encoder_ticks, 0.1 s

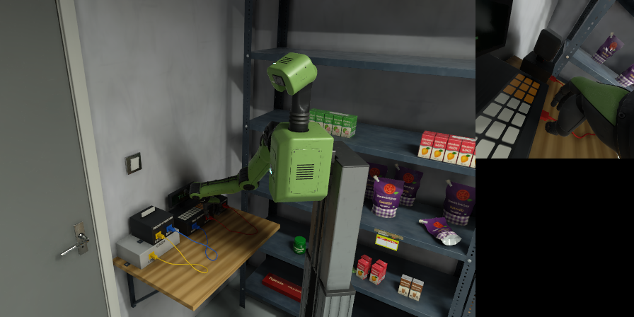R joints 12 35 55 -92 123, 326 -566 72, -2 -6 -100, -74 -67 6, 34, tips 15 22 124, 21 72 126, 4 72 126, -13 72 122. Torso joints 913. Base. Camera 366 1076 1057, -10 -92 -38, -99 10 1
2181,2445,2669,1003,3449,34,15,22,124,21,72,126,4,72,126,-13,72,122,913,0,0,2048

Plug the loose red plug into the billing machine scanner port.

2081,2465,2865,885,3493,39,15,18,124,21,75,126,4,75,126,-13,76,122,913,0,0,2048
